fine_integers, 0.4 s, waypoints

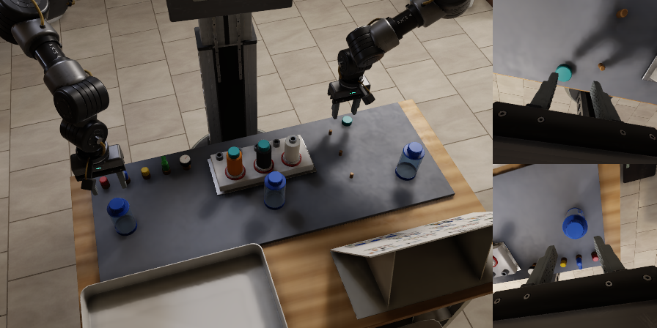R 587 -376 210, 0 0 -100, 11 -99 0, 59. L 347 303 76, 0 0 -100, 10 -99 0, 52. Base. Camera 1305 -131 1200, -59 8 -81, 16 99 -3
58747,-37616,20977,31365,1666,-14,5868,34681,30275,7638,31351,1595,42,5166,0,0,0

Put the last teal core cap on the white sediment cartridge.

58760,-37669,20932,31368,1667,-26,5868,33719,32359,6114,31360,1587,28,5166,4,0,1
